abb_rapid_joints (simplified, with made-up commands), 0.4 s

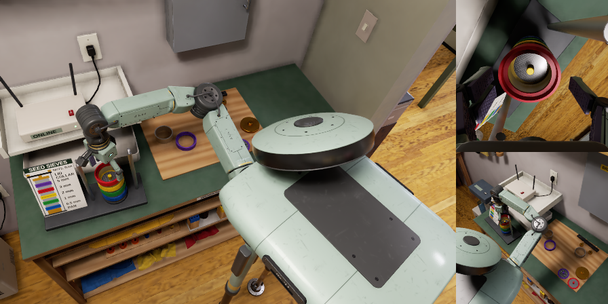R joints 15 111 -78 97 -68 99 -21, 621 295 993, 0 0 -100, -96 -28 0, 98. Torso joints 618. Base. Camera -50 462 1975, 40 -44 -80, -64 -76 11
MoveAbsJ [15.3,110.5,-77.9,96.5,-68.2,98.8,-20.8], v10, fine, tool0;
g_MoveTo 98.1;
Set_torso [618.0];
Set_base [0.0,0.0,0.0];

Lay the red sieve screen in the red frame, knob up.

MoveAbsJ [19.9,112.2,-72.2,107.9,-63.1,98.7,-14.7], v200, fine, tool0;
g_MoveTo 53.4;
Set_base [-0.1,0.1,0.0];
